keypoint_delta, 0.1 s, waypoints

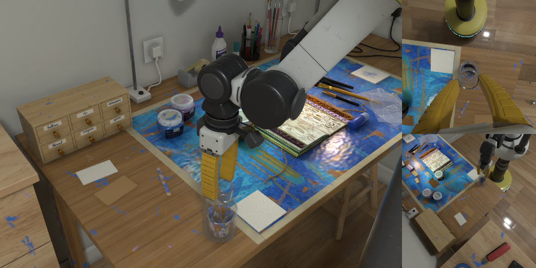R 42 602 630, 0 100 0, -53 0 -85, 48. Camera 745, 0 59 81, 100 -1 0

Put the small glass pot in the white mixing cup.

R499535500497501498502501506
